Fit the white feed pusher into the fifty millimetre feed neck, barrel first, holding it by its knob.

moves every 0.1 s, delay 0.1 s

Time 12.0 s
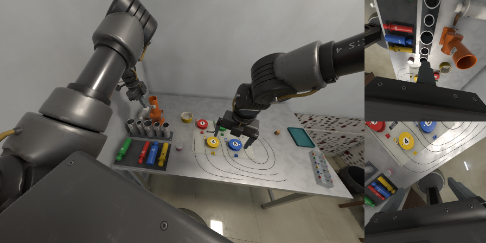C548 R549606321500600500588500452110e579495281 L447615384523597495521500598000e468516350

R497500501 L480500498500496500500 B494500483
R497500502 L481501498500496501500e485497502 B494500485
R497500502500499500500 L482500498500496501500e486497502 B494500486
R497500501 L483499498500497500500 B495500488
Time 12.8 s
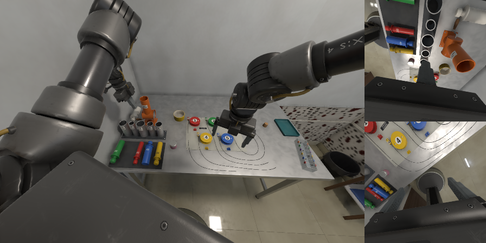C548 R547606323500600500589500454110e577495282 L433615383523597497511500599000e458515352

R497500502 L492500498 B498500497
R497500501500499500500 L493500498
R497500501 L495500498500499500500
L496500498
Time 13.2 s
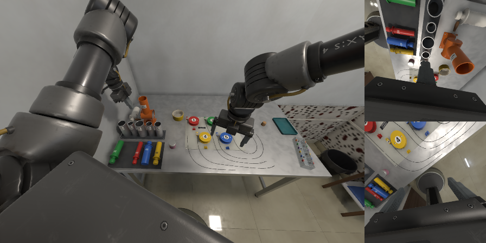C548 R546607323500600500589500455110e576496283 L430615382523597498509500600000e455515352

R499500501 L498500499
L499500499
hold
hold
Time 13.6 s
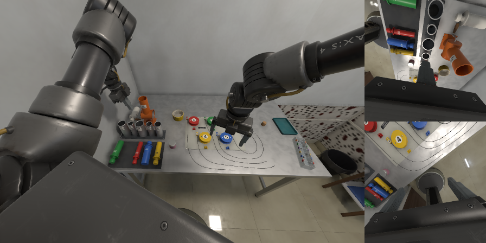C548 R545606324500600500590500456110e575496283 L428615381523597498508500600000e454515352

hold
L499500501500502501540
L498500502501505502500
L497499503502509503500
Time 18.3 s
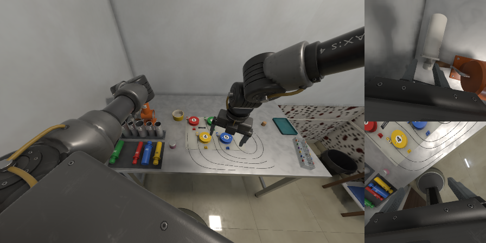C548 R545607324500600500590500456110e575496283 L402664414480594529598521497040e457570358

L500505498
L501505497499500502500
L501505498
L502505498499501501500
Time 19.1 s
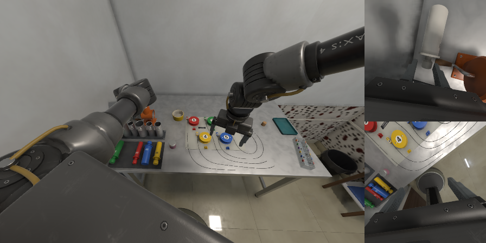C548 R545607324500600500590500456110e575496283 L403668413477593527597525496040e459574357

L500505497500500501500
L499505498
L498504498499500501500
L496502499
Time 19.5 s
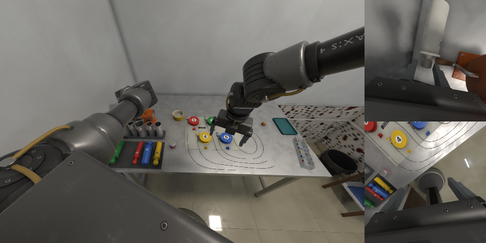C548 R545607324500600500590500456110e575496283 L403670412476593527596526496040e459576356

L495500499
L495500500
L496500500
L497502501
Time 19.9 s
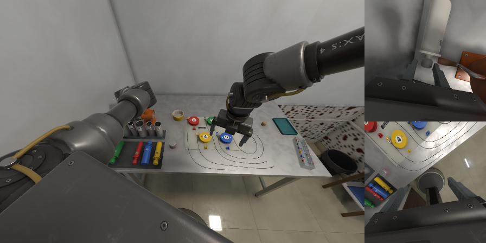C548 R545607324500600500590500456110e575496283 L401671412475593527596527496040e458576356

L498504501
L498506501
L498505501
L498505502
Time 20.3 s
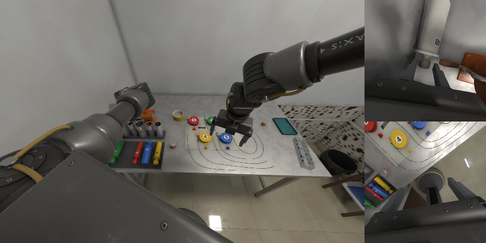C548 R545607324500600500590500456110e575496283 L400673412475593527596526496040e456577356

L498505502
L499505501
L500504501
L500503501
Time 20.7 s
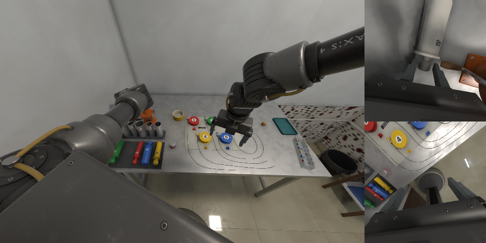C548 R545607324500600500590500456110e575496283 L399674413476593526596526496040e455579356

L499502501
hold
hold
hold
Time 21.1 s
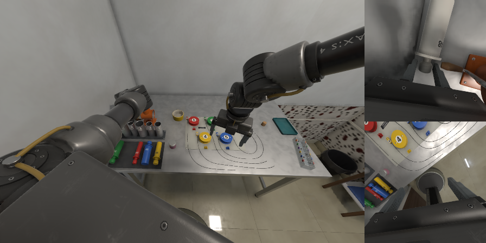C548 R545607324500600500590500456110e575496283 L399675413476593527596526496040e454580356

L500500500500500500460
hold
hold
hold
hold
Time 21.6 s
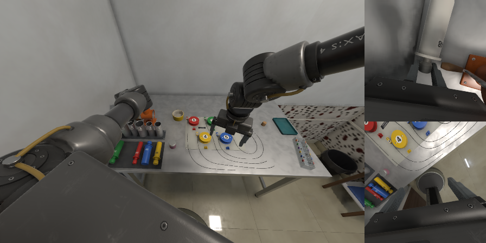C548 R545607324500600500590500456110e575496283 L399676413476593527596526496029e453580356

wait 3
L500493499
L501486499
L502475500
L503468500
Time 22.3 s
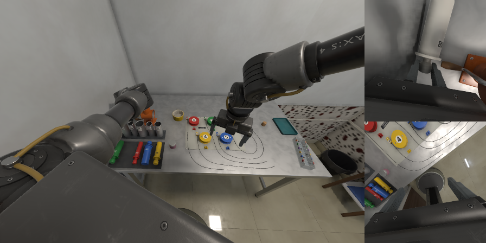C548 R545607324500600500590500456110e575496283 L399672413476593527596526496029e455578356

L503461498499501501500
L504459495496502502500
L505454492492504504500
L506451489488506506500
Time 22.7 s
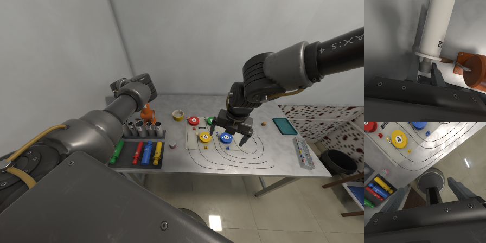C548 R545607324500600500590500456110e575496283 L401657412474594524596528493029e460568358

L507452486485507508500
L506455485483508509500
L506462485483508509500
L505468486483508508500
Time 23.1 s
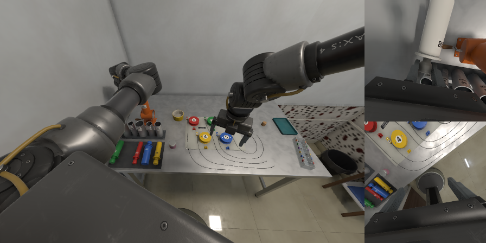C548 R545607324500600500590500456110e575496283 L403638407466594508591535477029e467558357

L505475487483508508500
L504479489483508509500
L504483489483508509500
L504484489483508509500
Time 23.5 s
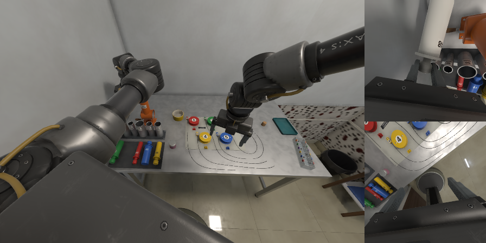C548 R545607324500600500590500456110e575496283 L405628402455589492583538459029e470554357

L504484489483508508500
L504484490484509508500
L503483490484508508500e505494498
L504484489484508509500e508496498
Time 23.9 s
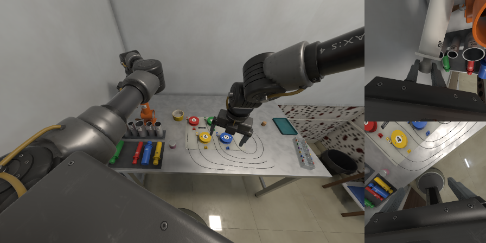C548 R545607324500600500590500456110e575496283 L406622397444580479573535441029e471555356

L505483489483508509500e509497497
L507485489484508509500e513502496
L510486489483508508500e514502495
L514485488484508508500
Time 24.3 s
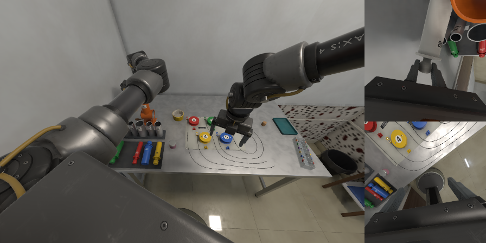C548 R545607324500600500590500456110e575496283 L409615393430564468560527425029e477554354

L520487486484508508500
L524488485484508509500e528509487
L528489484483508509500
L531492484484508508500
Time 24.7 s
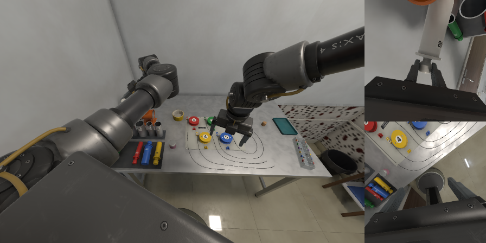C548 R545606324500600500590500456110e575496283 L418610387420547464548514413029e488557350

L528497486485507508500
L523503488487506507500e520512487
L513509492490504505500e511510491
L505511496494503503500
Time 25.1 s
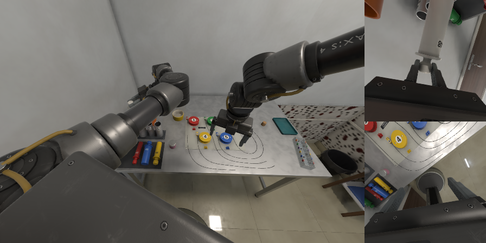C548 R545606324500600500590500456110e575496283 L427610383413534464539503408029e494561345

L500509499
hold
hold
hold
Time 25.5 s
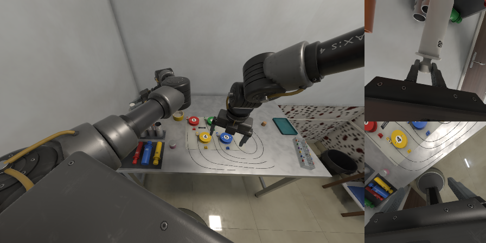C548 R545607324500600500590500456110e575496283 L428613382412531464538501407029e496564344

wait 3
L500501500
L500502500500500501500
L500503500
L500503500501500501500
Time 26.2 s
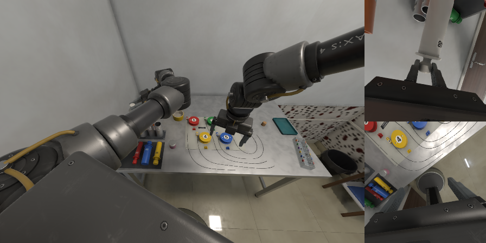C548 R545607324500600500590500456110e575496283 L428614382412531464538501407029e495564344

L500503500
L501504500501500501500
L501505500
L500505500
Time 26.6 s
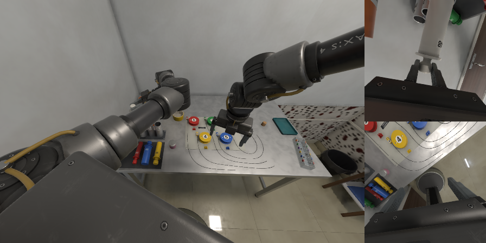C548 R545607324500600500590500456110e575496283 L428615382411530465538502407029e495565344

L499504500
L500504500
L500503499
L500503499
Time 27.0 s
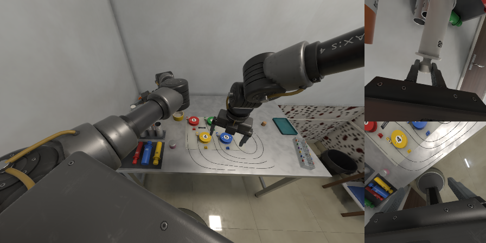C548 R545607324500600500590500456110e575496283 L428617382411530465538502407029e494566345

L500502500
L501501500
hold
hold
L500500500
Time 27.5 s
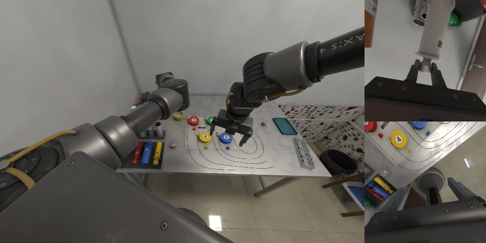C548 R545607324500600500590500456110e575496283 L428618382411530465538502407029e494566345

hold
L500501500
L500506500
L500513499
L500523499
L500532500
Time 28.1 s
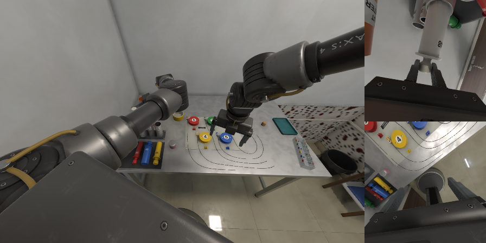C548 R545607324500600500590500456110e575496283 L428621382411530465538503407029e493568345

L500538500
L500539500
L500534500
L500526500
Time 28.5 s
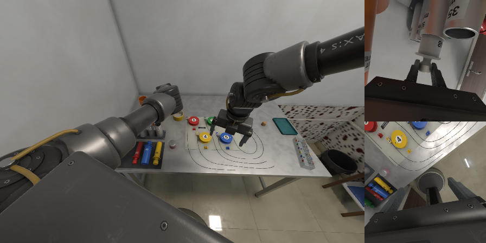C548 R545607323500600500590500456110e575496283 L428638382411530464538502408029e485576347

L500518499
L500511499
L500507500
L500506500
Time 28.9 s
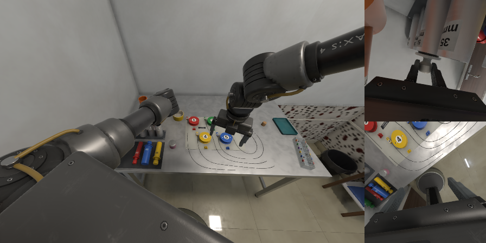C548 R545607324500600500590500456110e575496283 L428643382411530465538503407029e483579348

hold
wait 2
L500500501
hold
hold
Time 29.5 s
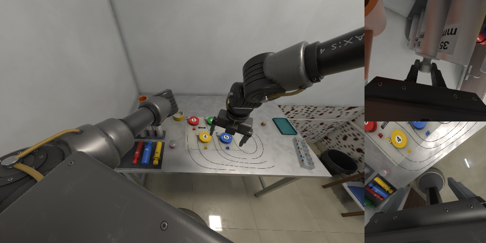C548 R545607324500600500590500456110e575496283 L428644383411530465538502407029e482580348

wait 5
L500500500500500500525
hold
hold
hold
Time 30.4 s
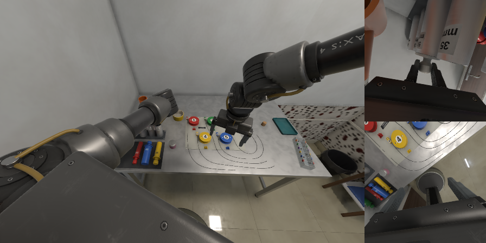C548 R545606324500600500590500456110e575496283 L428644383411530465538502407034e482580348

hold
hold
hold
L502497500
L504494500
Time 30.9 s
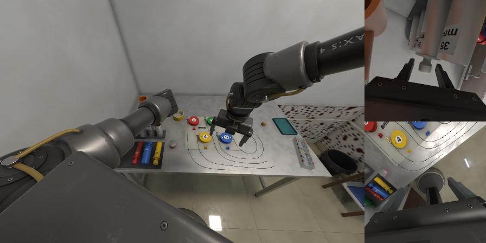C548 R545607324500600500590500456110e575496283 L428644383411530465538502407054e482580348

L509484502501500500500
L513473504
L517464507
L517462506
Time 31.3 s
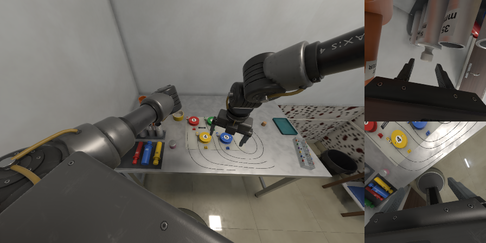C548 R545607324500600500590500456110e575496283 L432636384411530465538503407054e485575348

L514468505
L509478504
L505489502
L502495501
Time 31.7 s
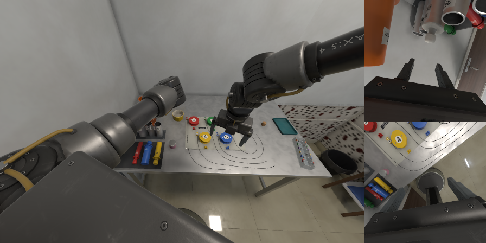C548 R545607324500600500590500456110e575496283 L437625386411530465538503407054e489566348

hold
hold
hold
hold
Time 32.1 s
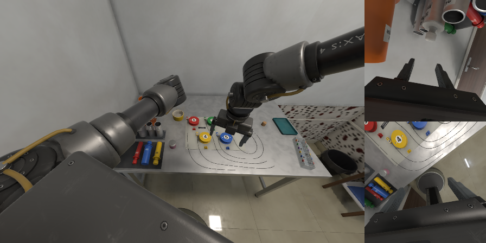C548 R545607324500600500590500456110e575496283 L437624386411530465538503407054e489565348

hold
hold
L500500500
hold
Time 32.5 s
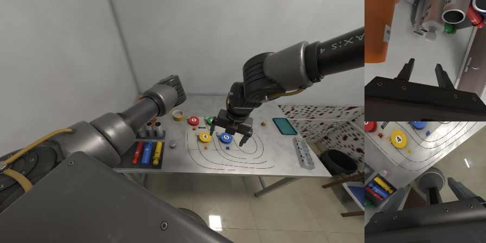C548 R545607324500600500590500456110e575496283 L437624386411530465538503407054e489565348

done
